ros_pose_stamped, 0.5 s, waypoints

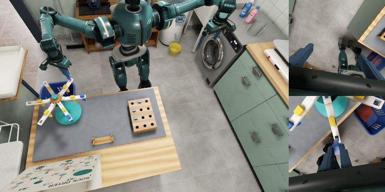R 150 -513 304, 0 0 -100, -74 -67 0, 15. L 414 301 463, 0 0 -100, 0 -100 0, 110. Base. Camera 847 -429 1070, -39 29 -87, 49 87 7
right_pose: {position: {x: 0.1495, y: -0.5131, z: 0.3036}, orientation: {x: -0.913, y: 0.407, z: -0.001, w: 0.001}}
right_gripper: {position: 0.0147}
left_pose: {position: {x: 0.4144, y: 0.3014, z: 0.4627}, orientation: {x: -1.000, y: 0.000, z: 0.000, w: 0.000}}
left_gripper: {position: 0.1100}
base: {forward: 0.0000, left: 0.0000, turn_left: 0.000}

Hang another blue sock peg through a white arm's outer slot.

right_pose: {position: {x: 0.1501, y: -0.5138, z: 0.2907}, orientation: {x: -0.914, y: 0.407, z: -0.001, w: 0.001}}
right_gripper: {position: 0.0000}
left_pose: {position: {x: 0.4144, y: 0.3015, z: 0.4626}, orientation: {x: -1.000, y: 0.000, z: 0.000, w: 0.000}}
